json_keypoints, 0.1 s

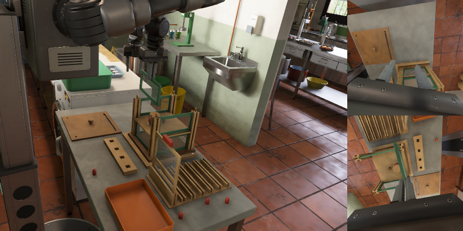R 412 -36 377, -1 4 -100, -100 7 1, 5. L 489 258 305, 0 0 -100, 91 -42 0, 52. Base. Camera -183 -975 762, 56 70 -45, 81 -57 12
{"right": {"points": [412.7, -41.0, 496.6, 424.1, -37.0, 376.5, 399.2, -35.3, 376.8]}, "left": {"points": [489.4, 257.9, 425.3, 521.5, 242.8, 305.2, 456.5, 273.2, 305.4]}, "base": [0.0, 0.0, 0.000]}

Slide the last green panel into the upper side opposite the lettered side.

{"right": {"points": [412.4, -28.7, 473.4, 422.3, -23.5, 353.5, 402.4, -22.2, 353.6]}, "left": {"points": [489.3, 256.8, 425.5, 521.4, 241.8, 305.4, 456.4, 272.2, 305.7]}, "base": [-0.1, 0.0, 0.000]}
